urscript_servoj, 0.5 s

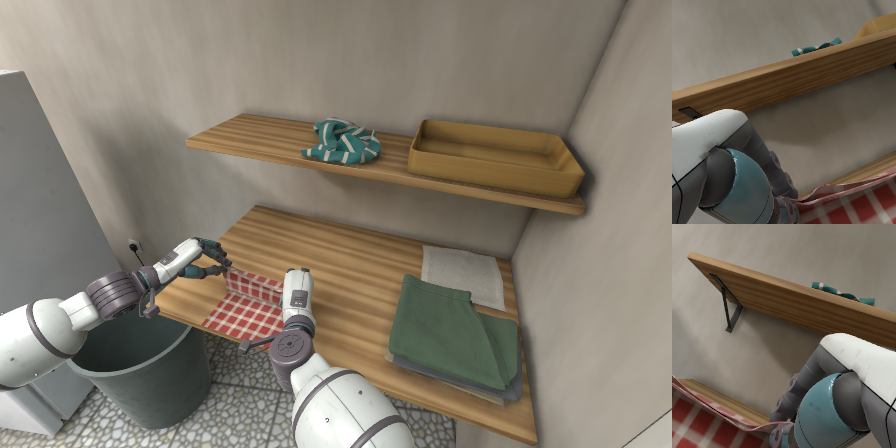R joints 60 50 -70 108 140 36 -70, 761 -116 902, 66 34 -67, 69 9 72, 0, tips 21 46 154, 29 64 155, 6 63 155. L joints 32 31 -28 108 -6 -22 49, 764 104 909, 66 -36 -66, -68 9 -73, 0, tips 21 -46 154, 29 -64 155, 5 -64 155. Torso joints 502. Base. Camera 246 -393 1504, 78 26 -57, 33 -94 2
servoj([1.0423, 0.8786, -1.2296, 1.8809, 2.4453, 0.6293, -1.2278]) # right
rq_move(255) # right
set_thumb([0.021, 0.046, 0.154]) # right
set_index([0.029, 0.064, 0.155]) # right
set_middle([0.006, 0.063, 0.155]) # right
servoj([0.5599, 0.5325, -0.4910, 1.8769, -0.1001, -0.3759, 0.8545]) # left
rq_move(255) # left
set_thumb([0.021, -0.046, 0.154]) # left
set_index([0.029, -0.064, 0.155]) # left
set_middle([0.005, -0.064, 0.155]) # left
set_torso([0.502])
set_base([0.000, 0.000, 0.0000])

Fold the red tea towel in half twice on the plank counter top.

servoj([0.9632, 0.8886, -1.2200, 1.9066, 2.3402, 0.6548, -1.1770]) # right
rq_move(254) # right
set_thumb([0.022, 0.063, 0.148]) # right
set_index([0.029, 0.051, 0.150]) # right
set_middle([0.006, 0.059, 0.152]) # right
servoj([0.4589, 0.5068, -0.4478, 1.9041, -0.1575, -0.3284, 0.8445]) # left
set_thumb([0.023, -0.066, 0.148]) # left
set_index([0.029, -0.051, 0.150]) # left
set_middle([0.006, -0.060, 0.152]) # left
